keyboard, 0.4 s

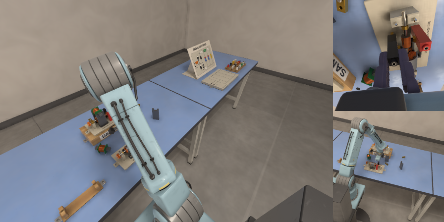R -189 603 521, 0 100 1, 75 0 -66, 15. Base. Camera 1458, 0 65 76, 100 0 0

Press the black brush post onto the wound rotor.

> f18 s1 x15
